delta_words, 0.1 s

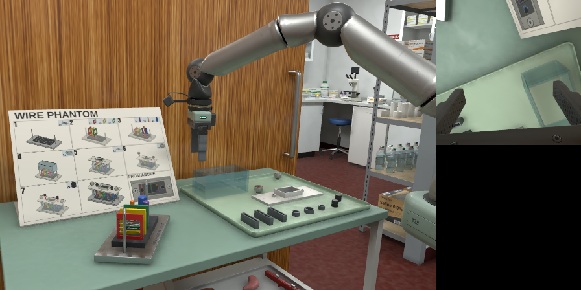R -48 226 1041, -1 100 0, -24 0 97, 104. Base. Camera 1242, 1 19 98, 100 -4 0

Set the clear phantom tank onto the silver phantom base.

R right 28 down 11 away 42 ccw 7 B500500500
